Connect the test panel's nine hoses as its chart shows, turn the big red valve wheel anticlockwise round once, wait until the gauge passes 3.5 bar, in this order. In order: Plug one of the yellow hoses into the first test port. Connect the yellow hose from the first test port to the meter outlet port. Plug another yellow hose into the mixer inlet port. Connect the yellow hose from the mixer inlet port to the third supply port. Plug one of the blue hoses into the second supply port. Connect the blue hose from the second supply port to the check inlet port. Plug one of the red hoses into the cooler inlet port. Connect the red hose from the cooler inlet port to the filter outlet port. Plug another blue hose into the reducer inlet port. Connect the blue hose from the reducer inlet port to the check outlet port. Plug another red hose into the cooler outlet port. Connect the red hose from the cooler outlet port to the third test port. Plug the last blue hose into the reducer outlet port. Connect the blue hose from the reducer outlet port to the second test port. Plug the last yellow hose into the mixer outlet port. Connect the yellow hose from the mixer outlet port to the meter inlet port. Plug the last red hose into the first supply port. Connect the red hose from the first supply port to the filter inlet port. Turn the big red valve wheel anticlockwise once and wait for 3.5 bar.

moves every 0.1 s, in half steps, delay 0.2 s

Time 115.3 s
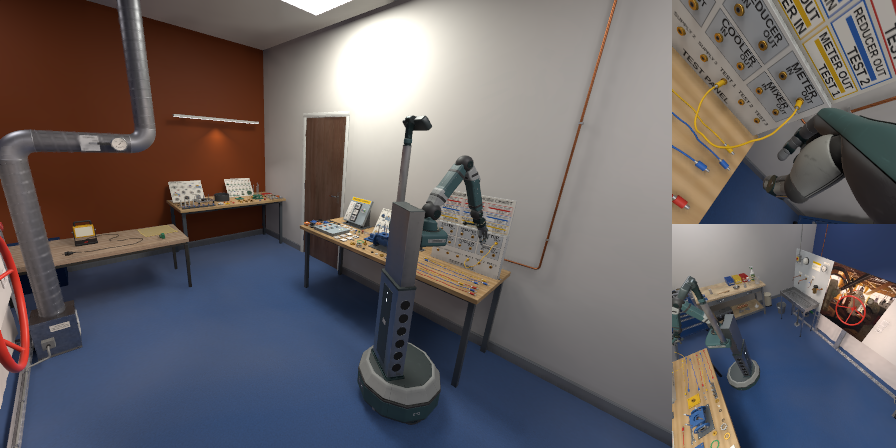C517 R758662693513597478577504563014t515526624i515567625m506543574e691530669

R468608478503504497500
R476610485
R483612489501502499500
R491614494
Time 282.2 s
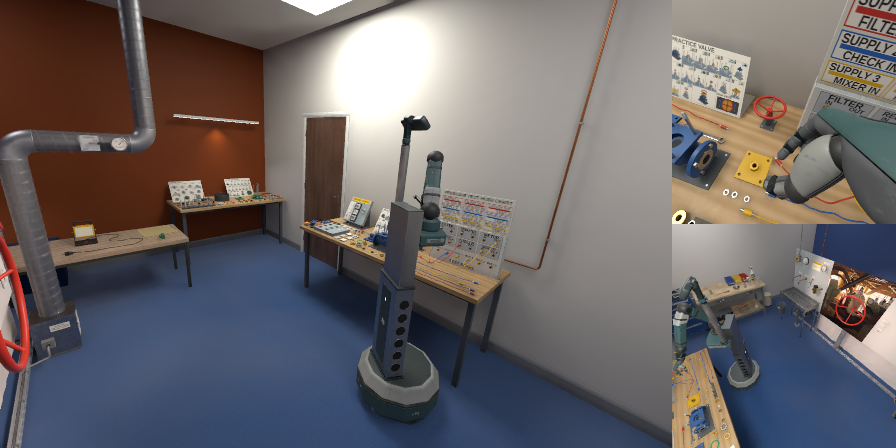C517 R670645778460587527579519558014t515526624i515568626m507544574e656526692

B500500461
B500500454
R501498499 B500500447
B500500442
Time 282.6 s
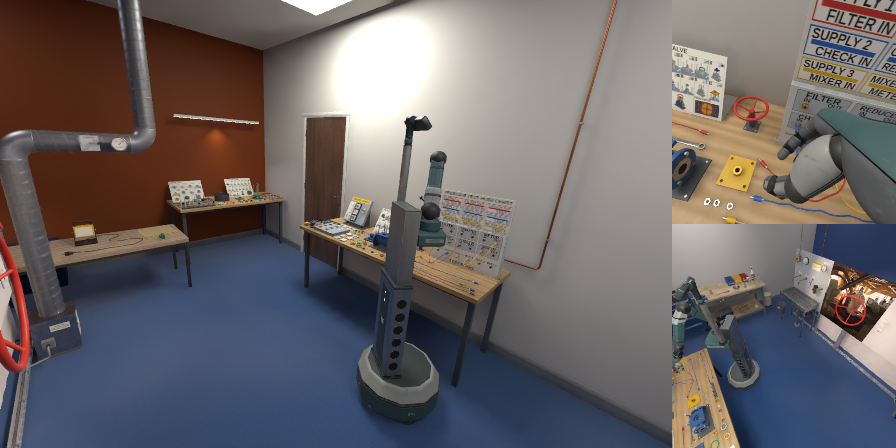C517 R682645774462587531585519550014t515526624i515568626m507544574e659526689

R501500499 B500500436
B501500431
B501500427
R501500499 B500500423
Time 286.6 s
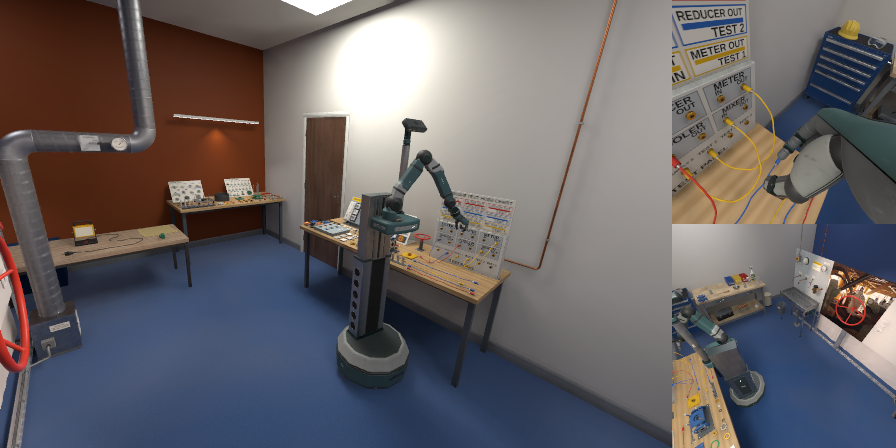C517 R727645718512587547582518445014t515526624i515568626m507544574e641526701

B501500529
R499500504 B500500544
R497498506 B500500556
B500500565
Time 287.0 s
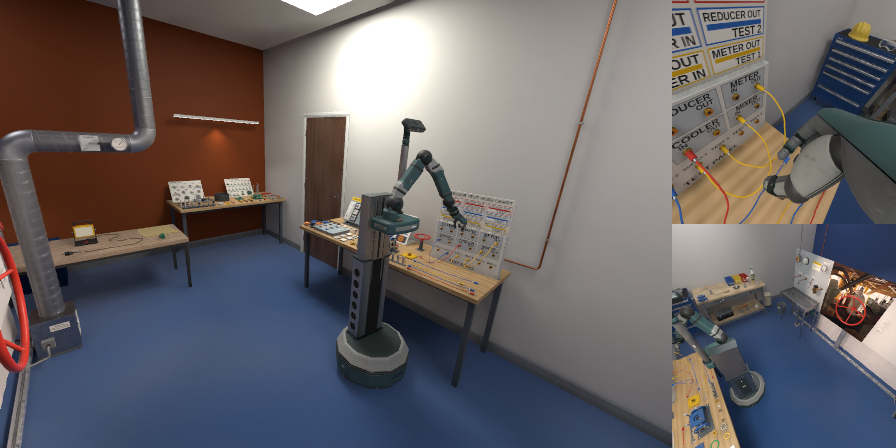C517 R726645726508587548585519451014t515526624i515568626m507544574e641526704

R500500500 B500500569
B500500571
B500500568
B500500562
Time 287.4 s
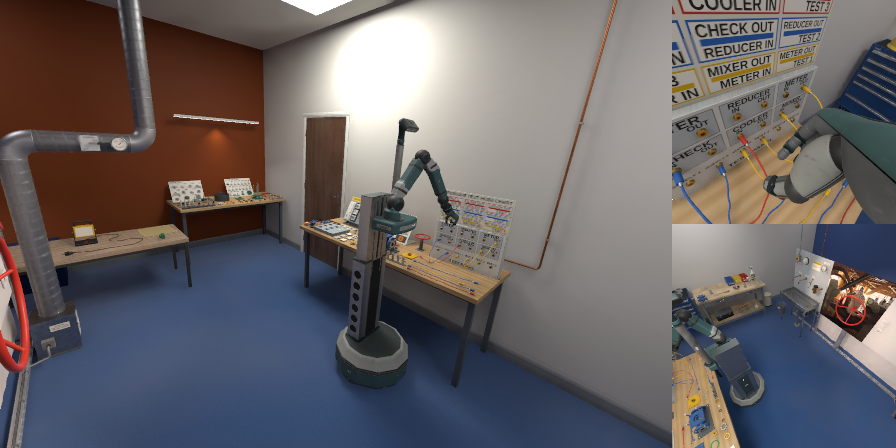C517 R719645756497587549594519472014t515526624i515568626m507544574e641526716

B500500553
B500500541
R501500499 B500500527
B499500512
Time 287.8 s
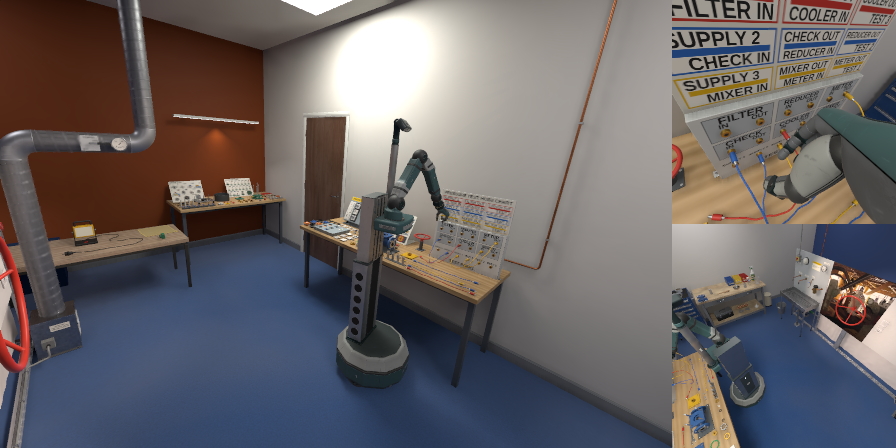C517 R710645776489587548597519487014t515526624i515568626m507544574e640526723

R500500497
hold
hold
hold
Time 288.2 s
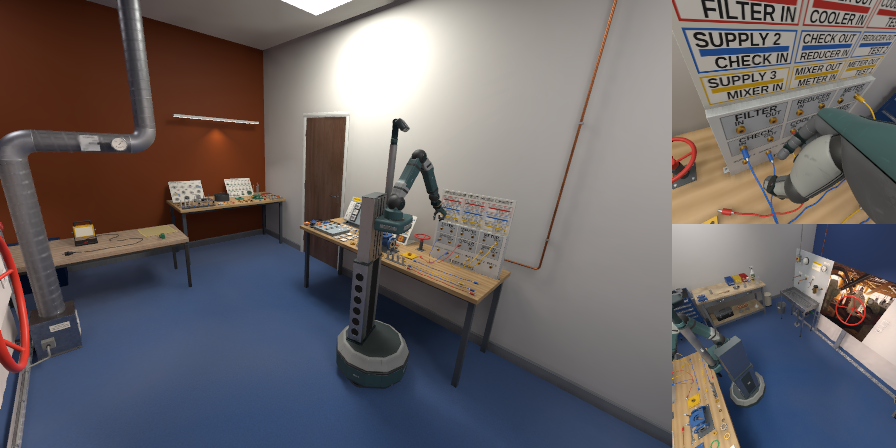C517 R708645779488587547598519490014t515526624i515568626m507544574e640526725

R494512506501498499500
R490528513500494497500
R485546521501492496500
R479562530503490494500
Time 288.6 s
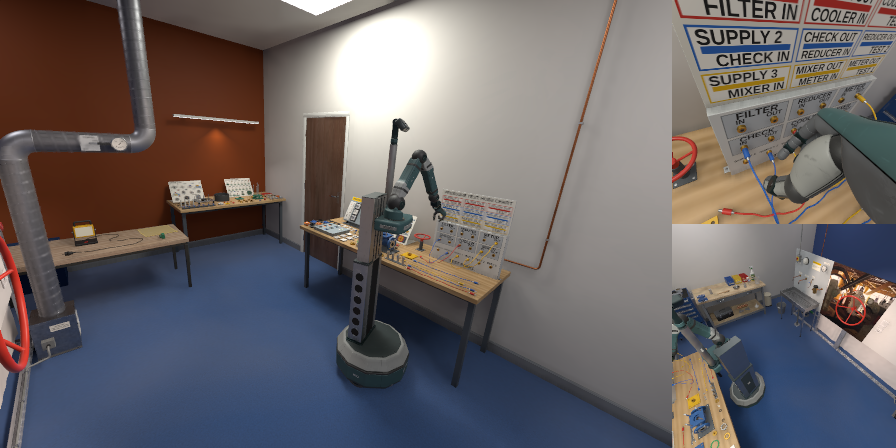C517 R708647779489587547598518491014t515526624i515568626m507544574e640526725

R471578539503486491500
R467592546504484490500
R463600550504482490500
R461602552504482490500
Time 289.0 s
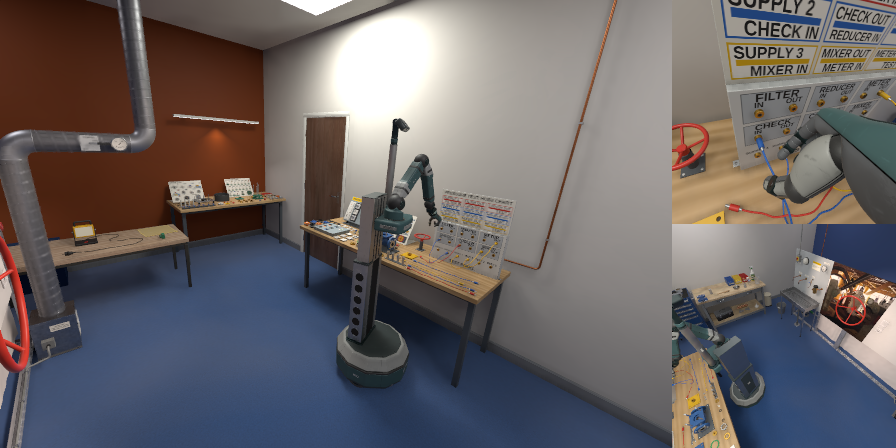C517 R703662787488587547599513500014t515526624i515568626m507544574e647533733

R463602550504482490500
R463604547504484490500
R468610539506486491500
R476614530504490493500
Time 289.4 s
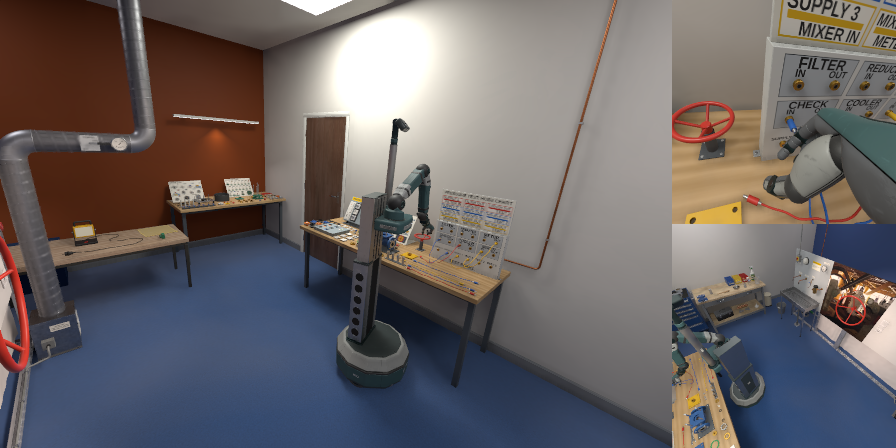C517 R695684797488587548599506514014t515526624i515568626m507544574e656550749

R488612516
R496604504
R500588500
R500570500
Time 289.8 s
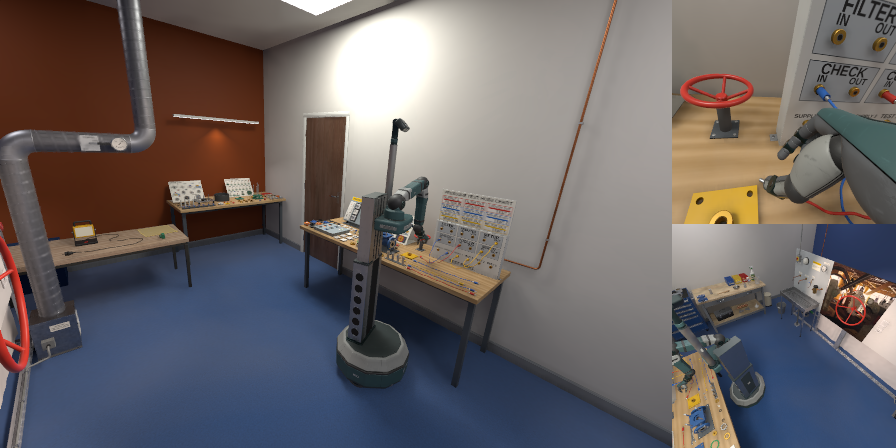C517 R691708803488586549598502520014t515526624i515568626m507544574e662574761

R500548497
R500530497
R500514497500500500500
R501504499
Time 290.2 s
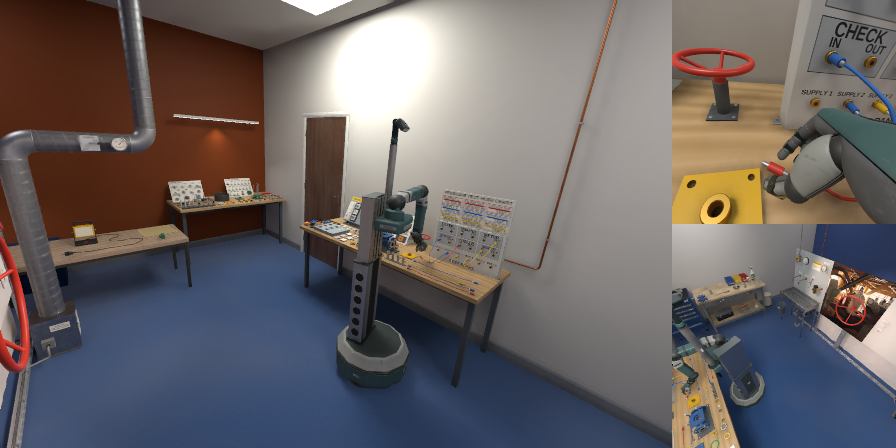C517 R690722803488586549598502520014t515526624i515568626m507544574e665589764

R501500499
hold
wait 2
R507508501
R514516503500502500500
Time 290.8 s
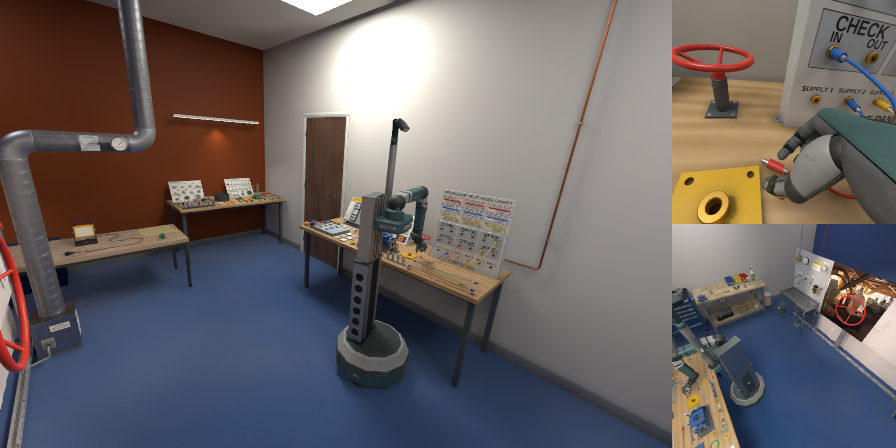C517 R690723803488586549598502520014t515526624i515568626m507544574e665591764

R520524505501504501500
R524528507503504500500
R526532505501504499500
R524534504501504499500
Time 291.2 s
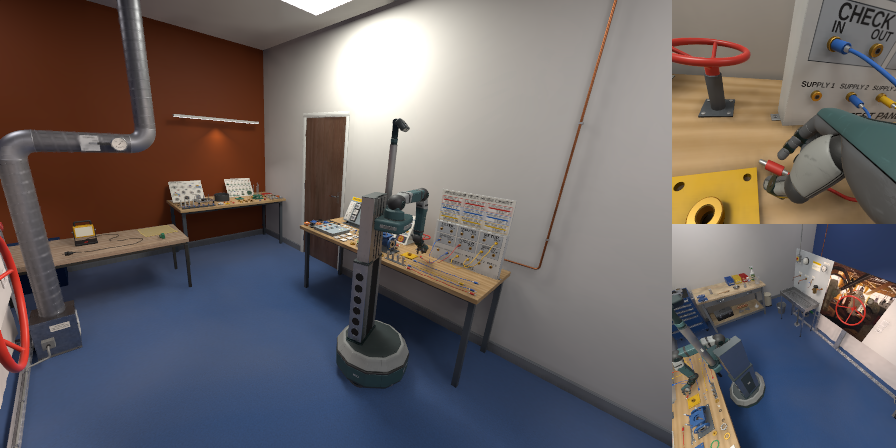C517 R694727804489586550598502518014t515526624i515568626m507544574e666595764

R517532503
R510528501500502500500
R504520499
R503512497
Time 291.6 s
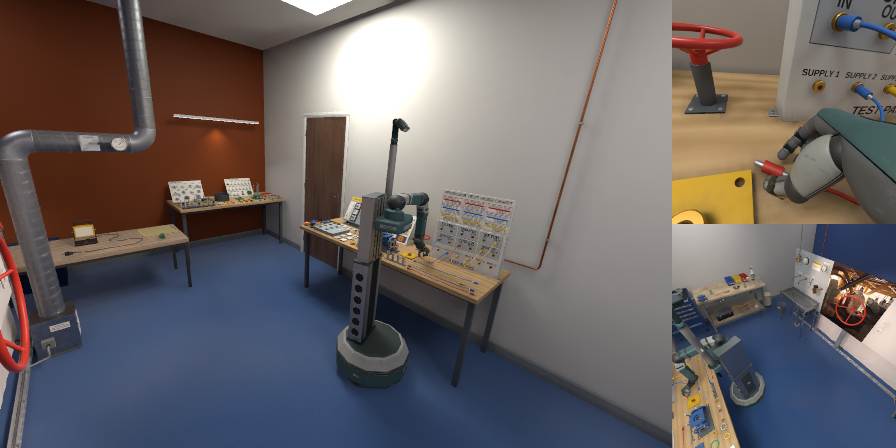C517 R698735805490586551599502516014t515526624i515568626m507544574e667604763

R501506499
hold
hold
Rt500505500i499496500
